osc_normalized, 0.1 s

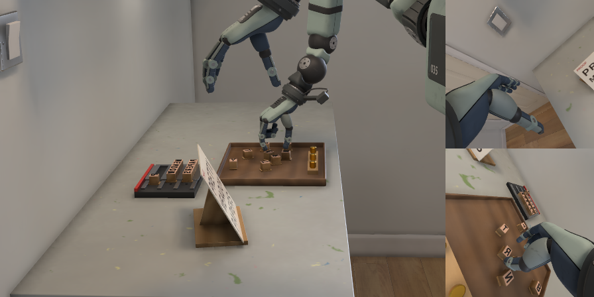R 381 -393 53, 0 1 -100, 99 13 1, 24, tips 13 14 104, 13 65 105, 6 37 62, -8 34 55. L 521 213 328, 0 0 -100, -100 0 0, 81, tips 13 10 103, 18 -89 104, 3 -89 105, -11 -90 102. Base. Camera 642 1304 540, -8 -96 -28, -100 9 -4

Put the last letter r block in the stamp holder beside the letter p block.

[-0.006, -0.003, -0.018, 0.000, 0.000, 0.000, 0.42, 0.000, 0.010, 0.000, 0.000, -0.011, 0.001, 0.000, 0.000, 0.000, 0.000, 0.000, 0.000, -0.002, -0.001, 0.001, 0.000, 0.000, 0.000, -1.00, 0.000, 0.000, 0.000, 0.000, 0.000, 0.000, 0.000, 0.000, 0.000, 0.000, 0.000, 0.000, 0.000, 0.000, 0.000]
